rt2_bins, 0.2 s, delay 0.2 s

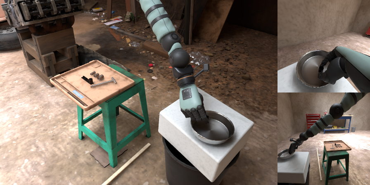R 154 682 435, -27 43 -86, 84 55 2, 6, tips 16 30 125, 21 58 126, 5 44 67, -12 42 59, -27 39 53. Base. Camera 741 945 996, -56 -58 -59, -72 70 0

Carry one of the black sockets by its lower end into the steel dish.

0 129 128 143 128 128 128 228 128 125 128 128 131 128 128 128 128 128 128 128 128 128 128 128 128 128
